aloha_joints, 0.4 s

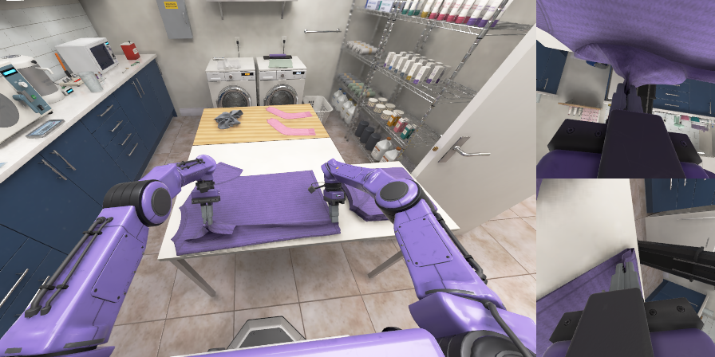R joints 86 23 43 42 91 122 -124, 493 -319 861, -67 -1 -74, -74 0 67, 4. L joints 96 -3 7 42 43 -127 53, 495 189 917, -73 -1 -68, 1 -100 0, 6. Torso joints 810. Base. Camera 130 -7 1526, 68 -6 -73, -9 -100 0
[1.682, -0.045, 0.131, 0.736, 0.748, -2.211, 0.918, 0.07, 1.500, 0.401, 0.754, 0.736, 1.597, 2.125, -2.172, 0.04, 0.810, 0.000, 0.000, 0.000]

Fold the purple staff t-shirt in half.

[1.631, -0.055, 0.116, 0.634, 0.710, -2.151, 0.871, 0.07, 1.499, 0.399, 0.753, 0.734, 1.596, 2.128, -2.174, 0.01, 0.810, 0.000, 0.000, 0.000]
